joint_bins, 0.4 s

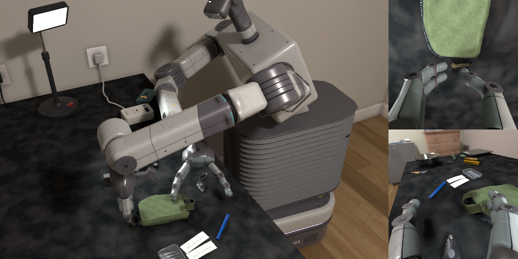R joints 102 -19 -78 66 -124 30 -78, 544 471 39, 23 91 -35, 97 -24 0, 126, tips 0 -75 146, 12 74 147, -12 74 147. L joints -15 137 20 66 -46 76 83, 746 465 28, 0 0 -100, 7 100 0, 22, tips 0 20 146, 12 -19 147, -12 -19 147. Torso joints 16. Camera 787 1169 765, -25 -78 -57, -95 31 0

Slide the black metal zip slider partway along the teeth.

128 128 128 128 128 128 128 237 128 128 128 128 128 128 128 127 128 125 128 128 127 128 126 127 45 128 128 128 128 128 128 128 128 128 128
